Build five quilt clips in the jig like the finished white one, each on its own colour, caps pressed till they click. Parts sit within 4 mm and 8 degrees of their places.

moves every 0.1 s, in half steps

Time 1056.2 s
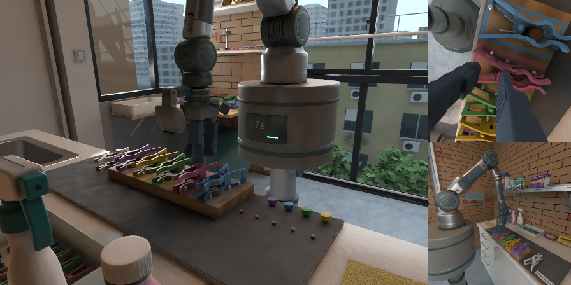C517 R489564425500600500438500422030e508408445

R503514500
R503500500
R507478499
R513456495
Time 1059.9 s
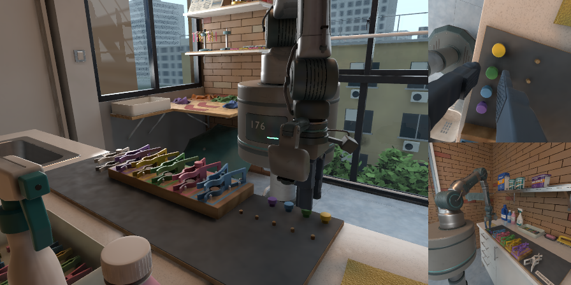C517 R544577386501600501438501421030e548421416

R501532504498500501500
R502520506
R502508506
R501504504
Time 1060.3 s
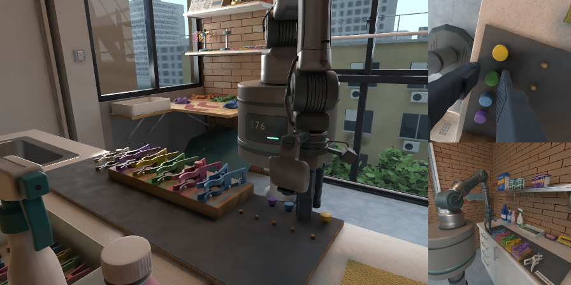C517 R544582386500600500438500421030e548425414

hold
hold
R500498503500500500470
hold
hold
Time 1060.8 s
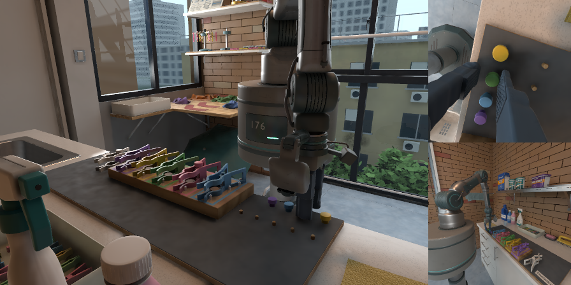C517 R544582386500600500438500421030e548426413

hold
hold
hold
R500496503
R500484503
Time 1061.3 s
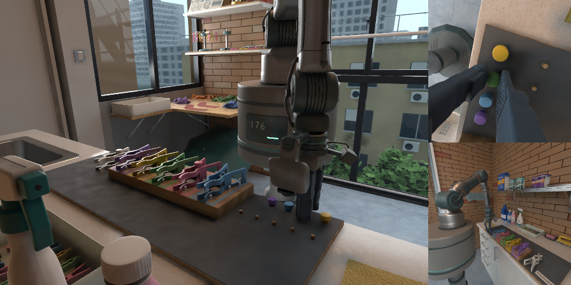C517 R544582386500600500438500421018e548426413

R496470505
R481448515
R462434527
R440434540
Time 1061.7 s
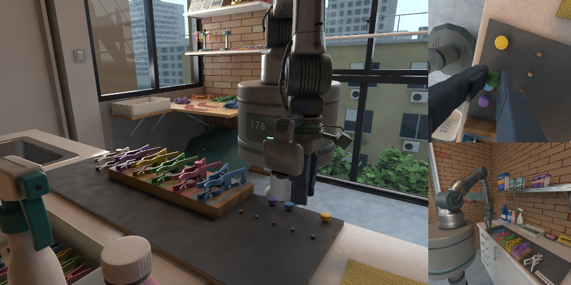C517 R540573389500600500438500421018e546417419

R424446552
R413458558500500503500
R410464560
R410472560500500503500
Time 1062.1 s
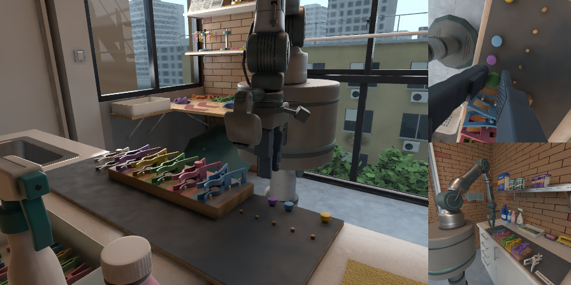C517 R523563400500600499438499421018e534408430

R408476561500500503500
R406480561
R407484563500500503500
R405488561
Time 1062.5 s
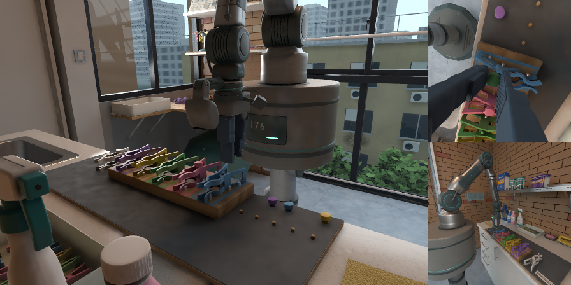C517 R504559413499600498438498421018e522404441

R406492561500500503500
R406496561500500503500
R407500563
R413506558500500503500
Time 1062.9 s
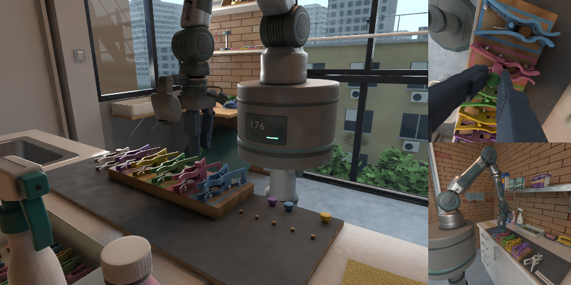C517 R484558425498600497438497422018e509404451

R423512550
R443514537
R464514523
R484514512
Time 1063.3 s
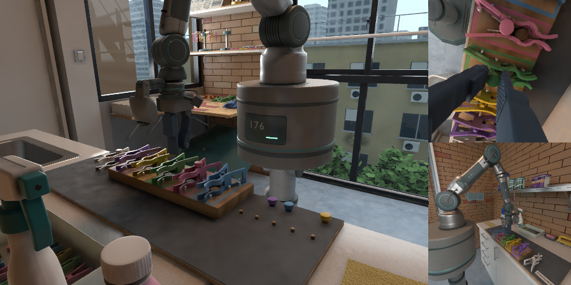C517 R471561434498600497438496421018e500407456

R494510505
hold
R503500500
hold
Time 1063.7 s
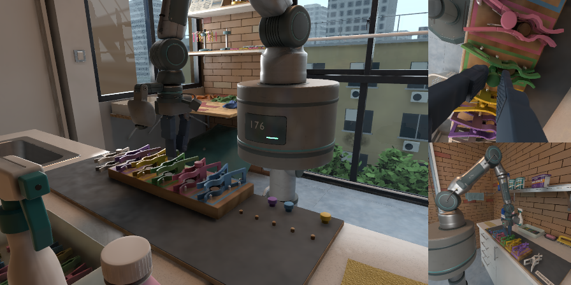C517 R470563434497600497438496421018e499408456

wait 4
R504498499
hold
hold
hold
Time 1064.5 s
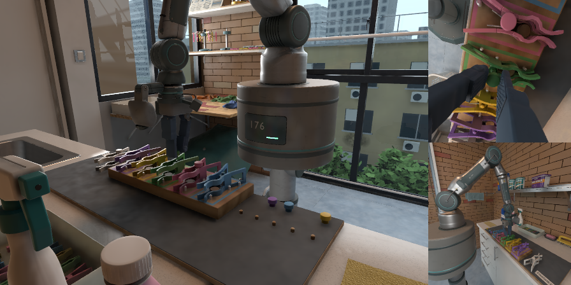C517 R470563434497600497438496421018e499408455

R504504502
R506510501
R506514501498500501500
R503512500
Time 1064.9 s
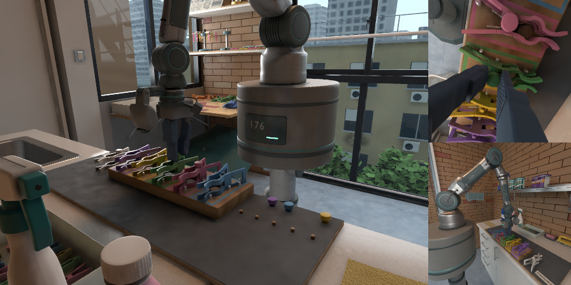C517 R471566434497600497438496421018e498410454

R503508500
R503504500
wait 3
R503502500500500500511
hold
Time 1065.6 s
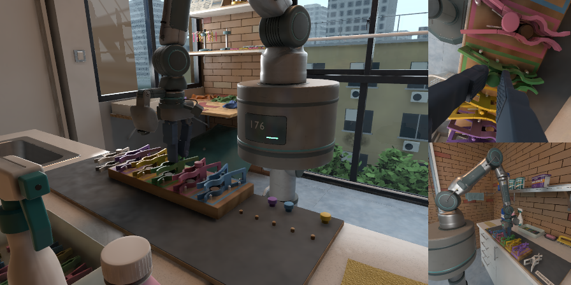C517 R471566434497600496438495421018e497411454

hold
hold
hold
hold
R503496500
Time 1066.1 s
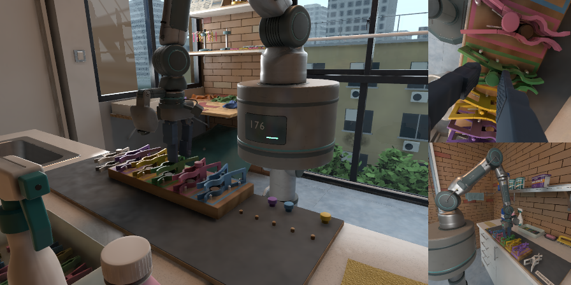C517 R471566434497600496438495421029e497411454

R502488499
R501482502
R504478505502500499500
R509482511503500498500
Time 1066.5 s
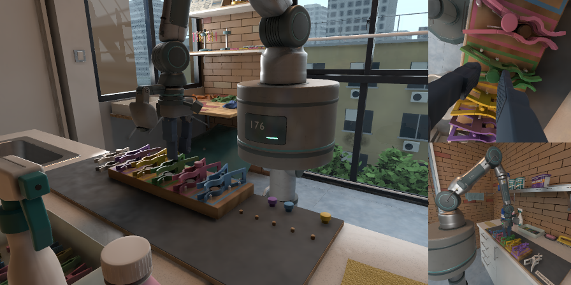C517 R471564434497600497438496421029e499409455

R516490518505500496500
R518500519505500496500
R513506513
R506512505502500499500
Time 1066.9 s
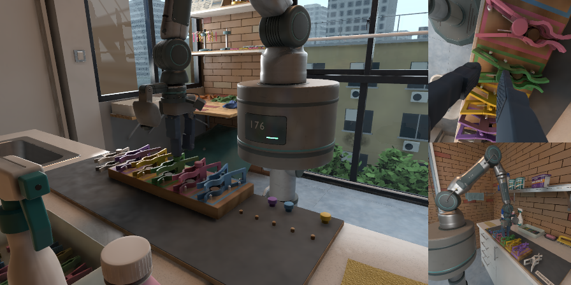C517 R473563437500600500438499421029e499408456

R504516502
R503522500
R504526502
R504528502
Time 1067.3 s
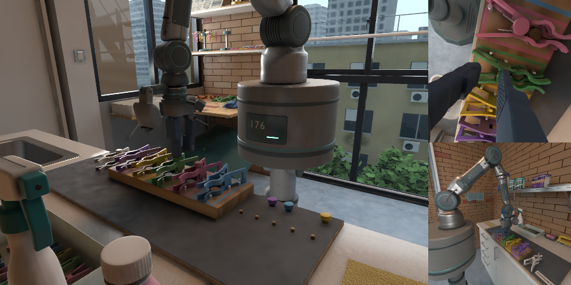C517 R473564437499600499438499421029e498409455

hold
hold
R504516502
R504500502
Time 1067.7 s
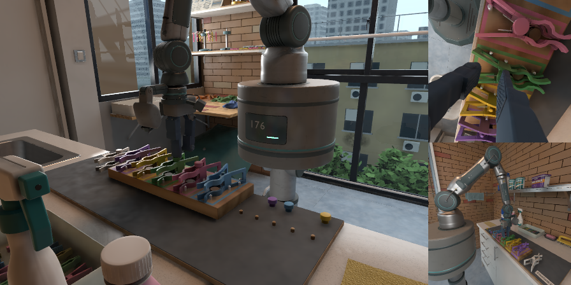C517 R473564437500600499438499422029e498409455

R507478499
R515458496
R536452482
R560464463
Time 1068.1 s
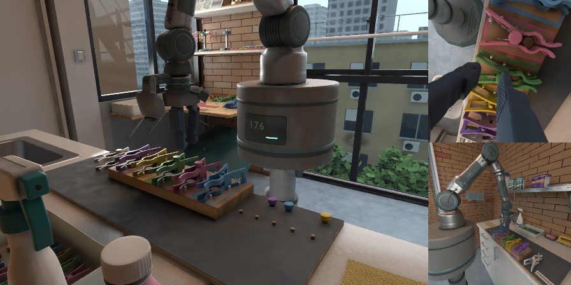C517 R478557434500600500438500421029e504404457

R578480447
R586490438
R592496436
R593500437
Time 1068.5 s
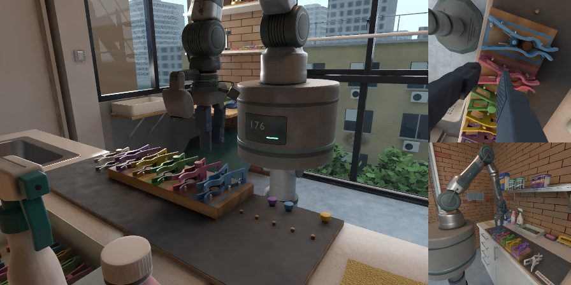C517 R496555421499600501438500421029e516401449

R593504437
R592508439
R590512437
R590516437
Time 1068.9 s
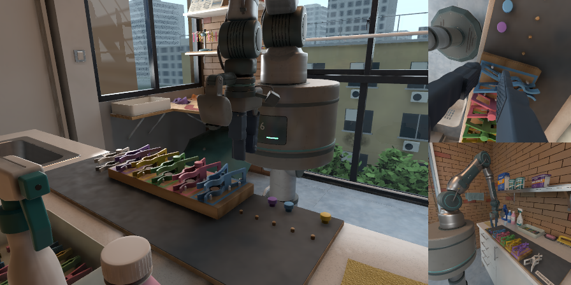C517 R515557408499600501438500421029e528403439

R589522438
R586528441
R578536447
R567542455
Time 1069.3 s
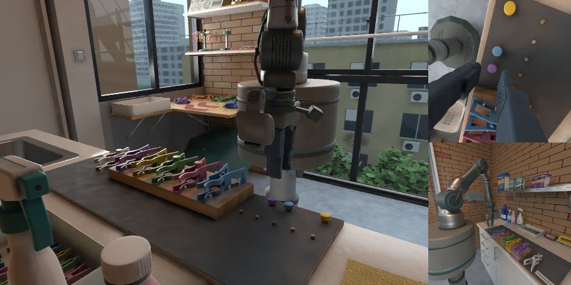C517 R532564395499600501438500421029e540409428

R542540470
R522532486
R508520497
R503512500
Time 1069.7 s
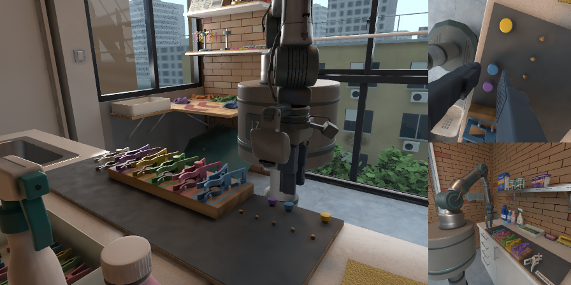C517 R537571392499600500438500421029e543415422

R501504502499500498500
hold
R498498501
hold
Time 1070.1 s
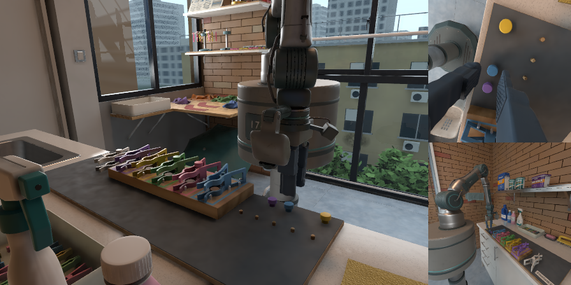C517 R537571392500600500438500421029e543416421

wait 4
R498498504
R496498505
hold
hold
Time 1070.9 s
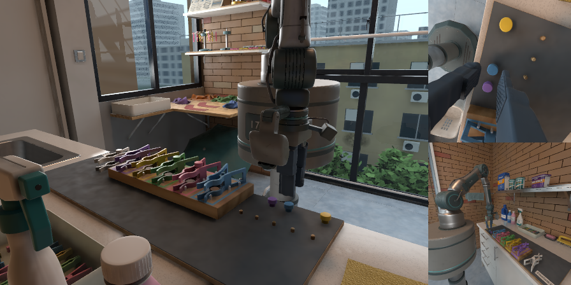C517 R536571392500600500438500421029e543416421

hold
R500510503
R498524504
R498536504
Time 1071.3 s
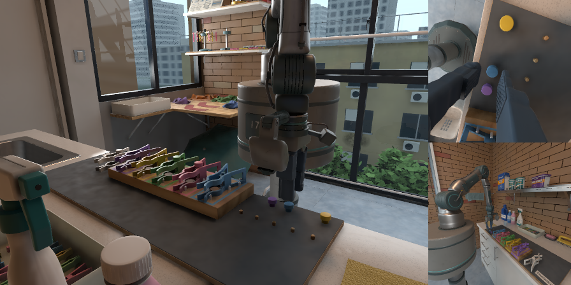C517 R536575392500600500438500421029e542418419

R498540504
R501532504
R501520504
R501508504
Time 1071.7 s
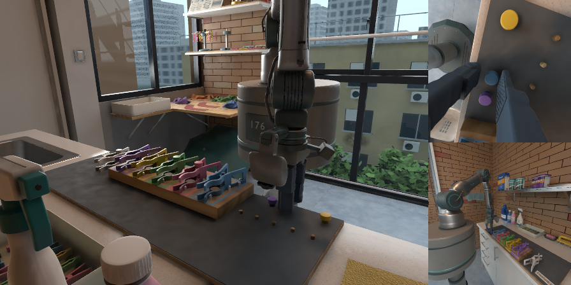C517 R536582393500600500438500421029e542424415

R501504504
hold
hold
R500498503500500500470
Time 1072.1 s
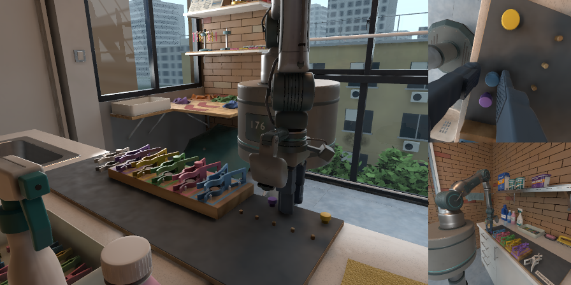C517 R536582393500600500438500421029e542425415

hold
hold
hold
R500496503
R500484503
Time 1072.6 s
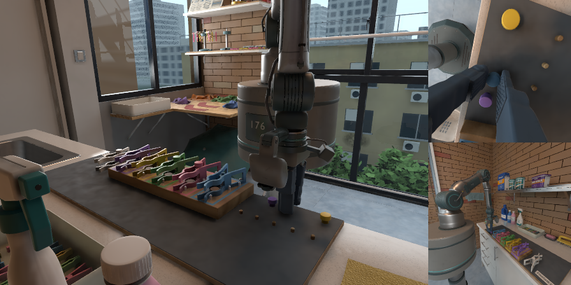C517 R536582393500600500438500421018e542425415

R498468504
R485446509
R468430520
R443428531498500501500
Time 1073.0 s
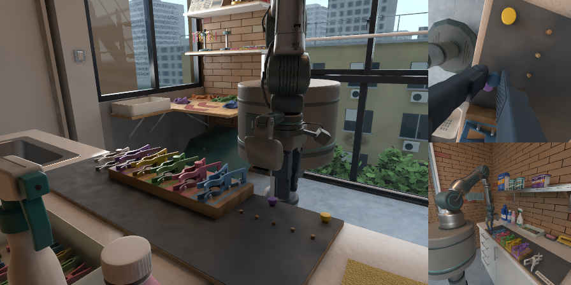C517 R533572394500600500438500421018e540416422

R424438539497500502500
R410452544
R407466547500502503500
R409480546498500504500
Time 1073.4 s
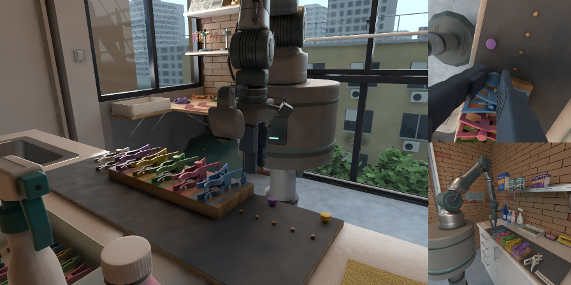C517 R516562403499600498438498422018e529407433

R418490542498500504500
R438502531
R460508521
R481510512
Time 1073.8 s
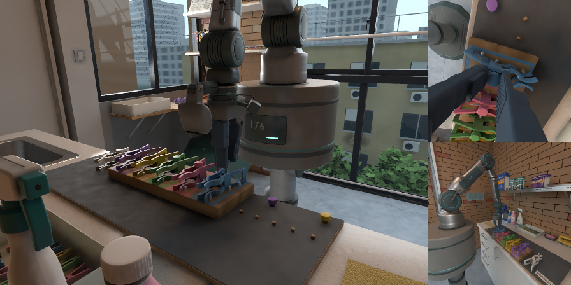C517 R502562409498600497438497422018e520407438

R494508505
R500504503
hold
hold
hold
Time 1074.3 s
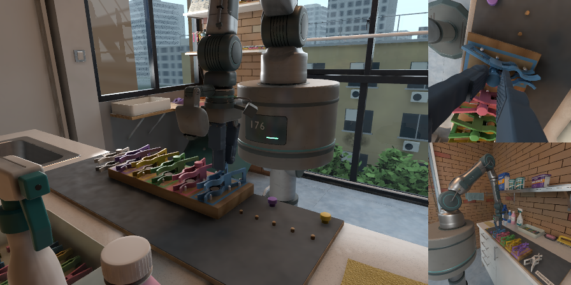C517 R501563410498600497438496422018e519408438

R501500502
hold
R503498500
hold
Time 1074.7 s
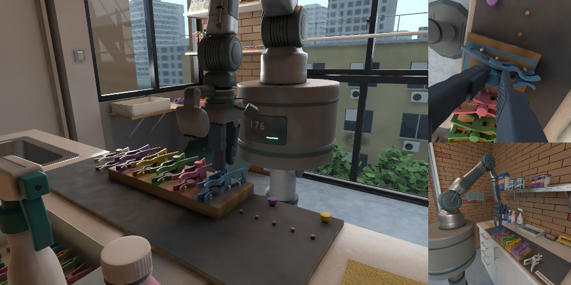C517 R501563410498600497438496422018e519408437

R501498502
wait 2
R500504503
R500510503498500501500
R500512503
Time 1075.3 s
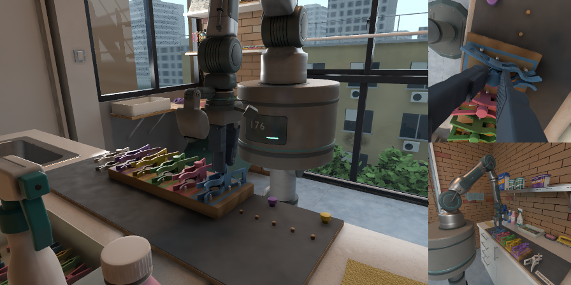C517 R501565410497600497438496422018e519409437

R501510502
R501506502
R501506502
R501502502
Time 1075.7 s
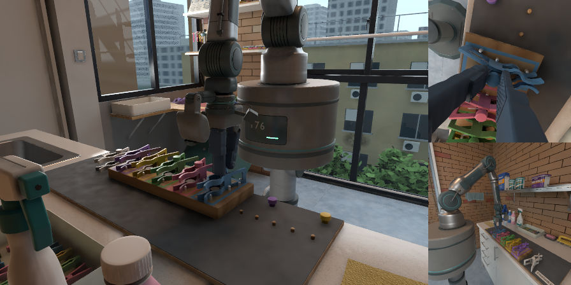C517 R501566410497600497438496422018e518410436

hold
hold
R500502503500498500511
hold
hold
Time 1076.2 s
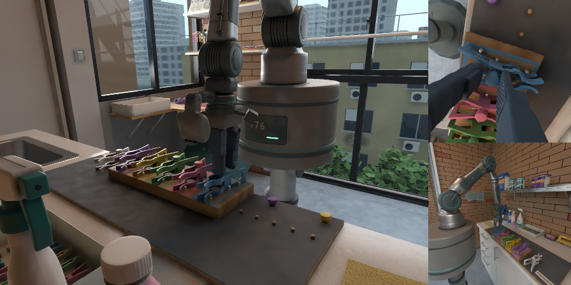C517 R501566410497600496438495421029e518410436

hold
R500498500
R500490500
R500482503
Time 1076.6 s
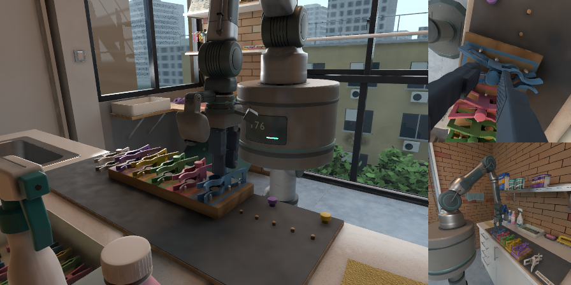C517 R501566410497600497438496421029e518410436

R502476506
R509480511503500498500
R515492519506500495500
R515502519
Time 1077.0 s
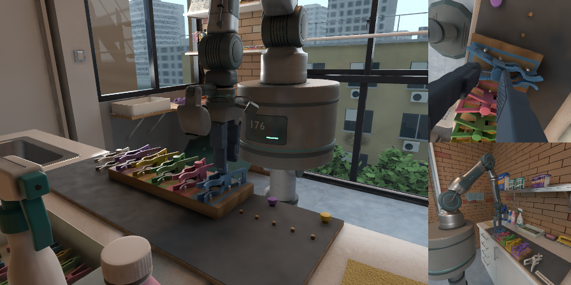C517 R502563412499600499438498421029e520407438

R511506514503500498500
R506510508
R502516503
R502522503
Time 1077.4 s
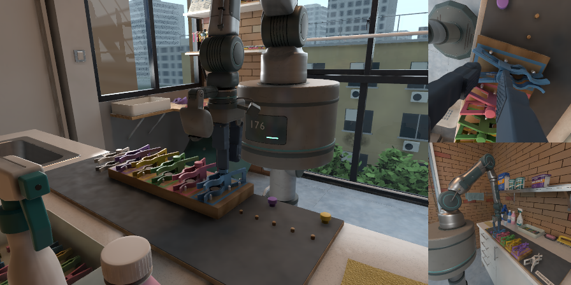C517 R503564413500600500438499421029e519408437

R502528503
R502528503
hold
hold
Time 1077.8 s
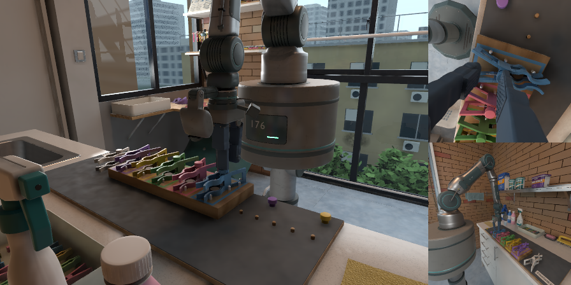C517 R503564413499600499438499421029e519408437

R502516503
R502504503
R505482504
R508462501
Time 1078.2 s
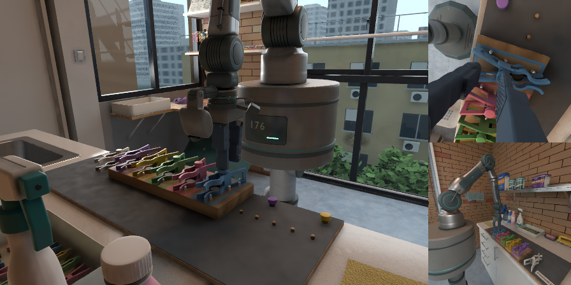C517 R503563413500600500438500421029e520407438

R527454489
R548466473
R568482454
R581492445
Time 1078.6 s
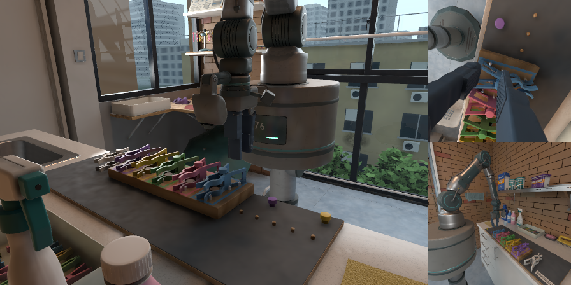C517 R512556407500600500438500421029e529403439

R587498442
R587504445
R585510444
R584516445
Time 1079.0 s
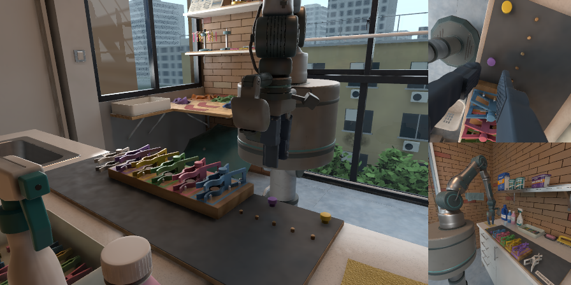C517 R530557395499600501438500421029e541405432

R582522446
R579530449
R570536456498500497500
R554540466
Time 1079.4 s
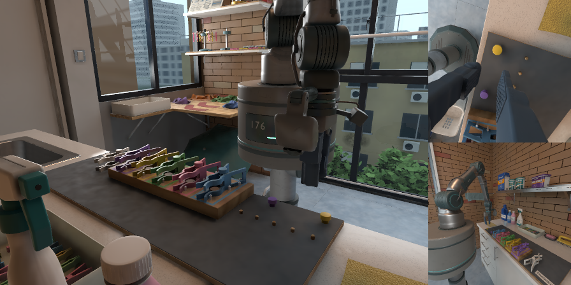C517 R547564383499600501438500421029e551412423

R534536479
R517528489
R506518498
R501510502
